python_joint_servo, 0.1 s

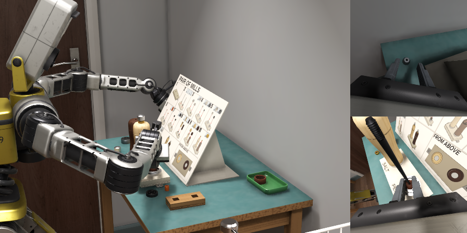R joints 72 58 -84 122 -95 39 -11, 410 -67 58, 24 71 -67, 95 -32 0, 18. L joints 82 48 -92 58 -66 37 -33, 680 328 53, 65 -36 -67, -48 -88 0, 46. Torso joints 316. Base. Camera -79 -1690 773, 32 90 -31, 94 -34 -2
right.servo_j([1.249, 1.010, -1.463, 2.129, -1.652, 0.688, -0.197])
right.gripper.move(0.018)
left.servo_j([1.438, 0.841, -1.611, 1.008, -1.148, 0.639, -0.572])
left.gripper.move(0.046)
torso.move(0.316)
base.move(0.000, 0.000, 0.000)

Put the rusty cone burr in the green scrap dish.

right.servo_j([1.251, 1.010, -1.462, 2.130, -1.651, 0.690, -0.196])
right.gripper.move(0.009)
